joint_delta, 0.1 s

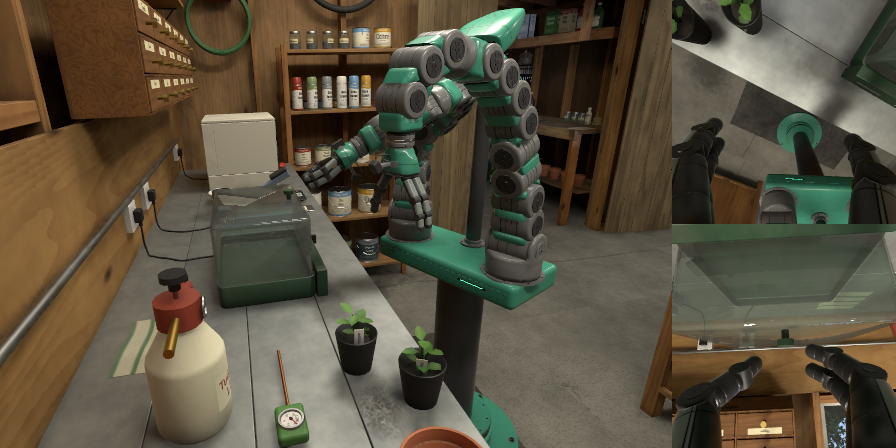R joints -26 -2 -23 31 -9 9 -23, 570 -116 266, 81 -35 -47, 40 92 0, 46, tips 0 -32 145, 12 31 146, -12 31 146. L joints 3 6 -2 15 4 34 89, 559 214 241, 0 0 -100, 0 -100 0, 126, tips 0 75 145, 12 -74 147, -12 -74 147. Camera 1194 829 532, -57 -75 -33, -79 61 -2

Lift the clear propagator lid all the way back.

R523505501500497490501504t500498500i500502500m500502500
